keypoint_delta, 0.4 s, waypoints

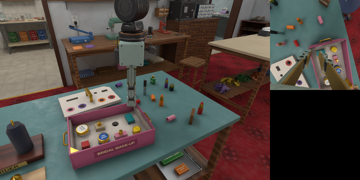R -15 364 557, -2 100 0, 0 0 -100, 35. Camera 478, 0 50 86, 100 0 0

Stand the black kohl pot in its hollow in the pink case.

R596498609516499499490499503
